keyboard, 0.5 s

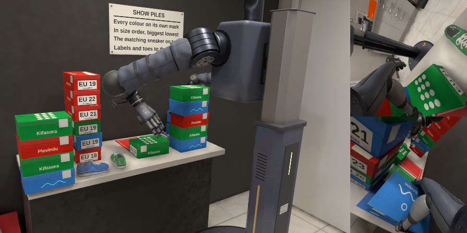R 54 375 1613, 4 100 3, -83 5 -56, 96, tips 15 -16 121, 21 107 122, 4 105 125, -12 105 122, -28 102 103. L -107 386 1291, 28 91 31, -59 -9 80, 96, tips 15 25 116, 21 -119 116, 4 -119 118, -12 -120 114, -28 -114 95. Base. Camera 508, 1 23 97, 100 -4 0

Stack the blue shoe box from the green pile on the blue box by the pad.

R> f13 w1 q1 x1 thumb 5 -11 -2 index 0 7 -2 middle 0 7 0 ring -1 4 -1 little 0 2 -1
